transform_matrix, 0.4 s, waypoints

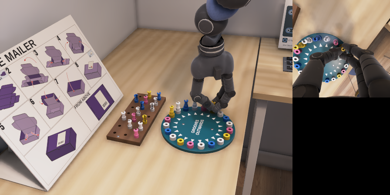R 589 -212 42, -5 -16 -99, -87 -48 12, 0, tips 0 -7 176, 15 11 179, -15 4 176. Base. Camera 477 541 538, 33 -78 -53, -93 -36 -5
matrix: 0.497 -0.867 -0.045 0.589 -0.860 -0.485 -0.160 -0.212 0.117 0.118 -0.986 0.042; gripper: 0.000; thumb: 0.000 -0.007 0.176; index: 0.015 0.011 0.179; middle: -0.015 0.004 0.176
base: 0.000 0.000 0.000

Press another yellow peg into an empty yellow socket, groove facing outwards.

matrix: 0.506 -0.861 -0.052 0.589 -0.855 -0.493 -0.159 -0.212 0.111 0.125 -0.986 0.043; gripper: 0.007; thumb: 0.000 -0.017 0.176; index: 0.015 0.020 0.178; middle: -0.015 0.014 0.176
